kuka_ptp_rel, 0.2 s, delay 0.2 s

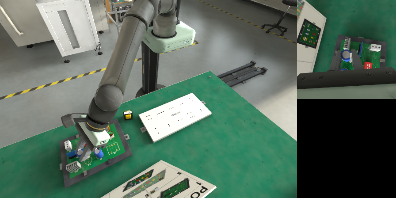R joints 44 69 -1 48 -36 32 -124, 577 -637 98, 17 -62 -77, -97 -26 0, 23. Torso joints 540. Camera 825 -525 578, -57 31 -76, 46 89 2

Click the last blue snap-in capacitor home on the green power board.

PTP_REL {A1 -0.07, A2 0.47, A3 -0.25, A4 0.03, A5 -0.13, A6 -0.46, A7 0.40}
GRIP(0.3)
